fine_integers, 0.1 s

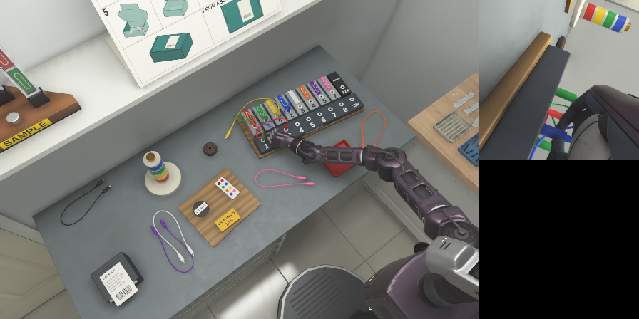R 720 -127 65, 87 -34 -37, 40 91 11, 0, tips 13 30 90, 15 47 91, 5 38 53, -8 36 47, -19 35 43. Base. Camera 230 360 1261, 35 -23 -91, -58 -82 -2
71964,-12719,6483,4727,18919,-1683,0,1279,3006,8988,1546,4717,9149,499,3795,5285,-819,3603,4723,-1877,3517,4277,0,0,0

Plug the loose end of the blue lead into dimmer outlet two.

71784,-13088,5362,4692,19008,-1745,0,1815,5368,7292,2057,2435,7234,499,3794,5296,-826,3599,4725,-1855,3517,4286,2,-11,-3
